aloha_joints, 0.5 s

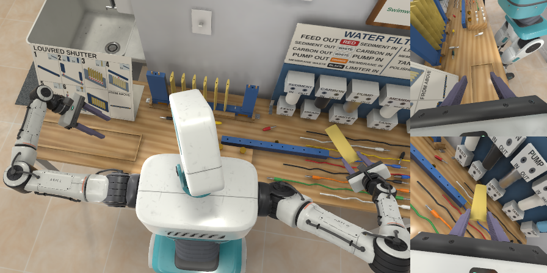R joints 49 136 -91 118 -2 19 57, 292 -573 905, 74 3 -67, 40 -82 40, 49. L joints 13 86 -14 88 128 -94 -95, 358 405 913, -6 -66 -75, -100 9 0, 70. Torso joints 306. Base. Camera -210 -33 2106, 42 2 -91, 7 -100 0
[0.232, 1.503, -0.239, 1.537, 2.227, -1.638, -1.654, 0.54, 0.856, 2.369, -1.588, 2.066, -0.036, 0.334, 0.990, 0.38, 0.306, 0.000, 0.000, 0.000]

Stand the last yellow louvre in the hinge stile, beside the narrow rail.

[0.233, 1.502, -0.239, 1.536, 2.227, -1.639, -1.655, 0.54, 0.575, 2.400, -1.109, 2.167, -0.308, 0.390, 0.936, 0.29, 0.306, 0.000, 0.000, 0.000]
